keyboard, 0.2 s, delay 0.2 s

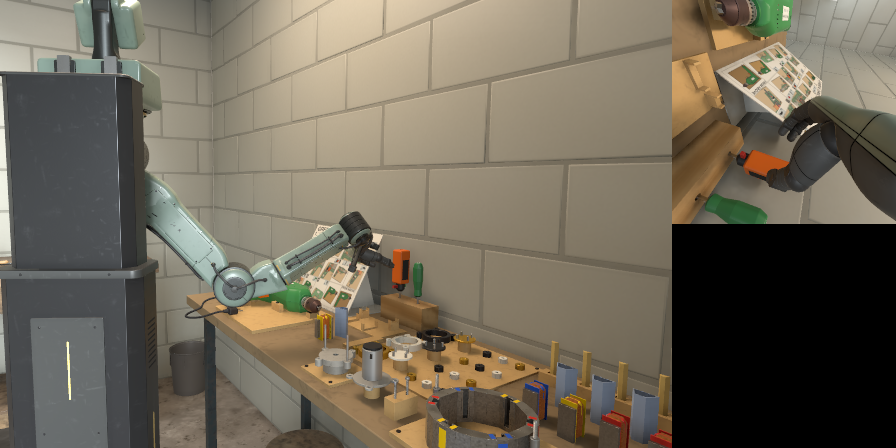R 142 245 1427, 73 48 48, -55 0 83, 63, tips 19 15 148, 31 97 150, 9 97 150, -14 49 80. Base. Camera 431, 0 9 100, 100 -1 0

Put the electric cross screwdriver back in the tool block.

> a8 r24 w12 k3 j4 x1
